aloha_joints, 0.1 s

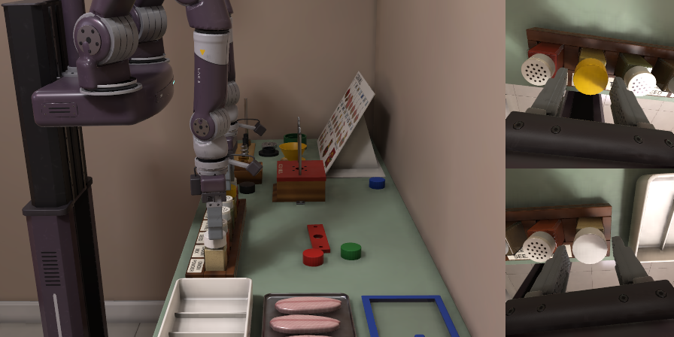R joints 25 25 65 94 1 -4 148, 279 -290 125, 0 0 -100, 12 -99 0, 58. L joints -40 31 57 90 -3 2 -141, 282 3 126, 0 0 -100, -7 -100 0, 58. Torso joints 889. Base. Camera 415 -1521 649, -4 95 -31, 100 3 -3
[-0.699, 0.545, 0.991, 1.564, -0.047, 0.044, -2.461, 0.62, 0.431, 0.435, 1.135, 1.649, 0.015, -0.075, 2.575, 0.61, 0.889, 0.000, 0.000, 0.000]

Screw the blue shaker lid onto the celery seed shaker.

[-0.692, 0.426, 0.989, 1.626, -0.012, 0.105, -2.320, 0.62, 0.425, 0.375, 1.116, 1.698, 0.011, -0.042, 2.445, 0.61, 0.890, 0.000, 0.000, 0.000]
